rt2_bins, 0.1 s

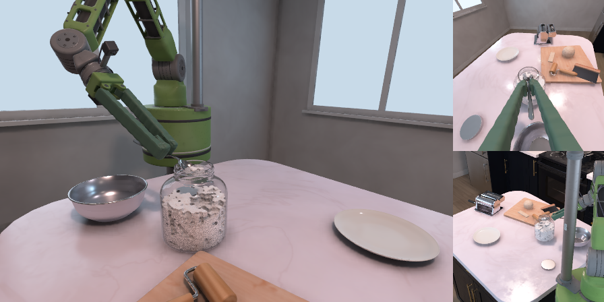R 408 599 193, -34 70 -63, 90 44 0, 6. Camera 643 1084 324, -63 -73 -26, -76 65 2

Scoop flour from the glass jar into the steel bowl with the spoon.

0 129 127 130 140 133 128 255
